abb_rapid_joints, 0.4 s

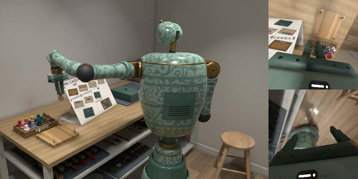R joints 1 -1 -4 100 38 -117 43, 350 -216 691, 0 0 -100, 0 -100 0, 110. L joints 89 132 -78 95 144 -130 57, 78 665 1076, -8 -10 -99, -71 70 -1, 17. Torso joints 338. Base. Camera -1333 388 1573, 94 -11 -32, -11 -99 2
T_ROB_R: MoveAbsJ [1.4,-0.5,-4.2,100.2,38.1,-116.7,43.2], vmax, fine, tool0;
T_ROB_R: g_MoveTo 110.0;
T_ROB_L: MoveAbsJ [89.2,131.6,-77.5,95.0,144.3,-129.7,56.5], vmax, fine, tool0;
T_ROB_L: g_MoveTo 16.7;
Set_torso [338.0];
Set_base [0.0,0.0,0.0];

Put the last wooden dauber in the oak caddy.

T_ROB_L: MoveAbsJ [89.8,122.5,-83.4,77.5,140.3,-124.6,62.0], vmax, fine, tool0;
T_ROB_L: g_MoveTo 0.4;
Set_base [-0.1,0.1,0.0];
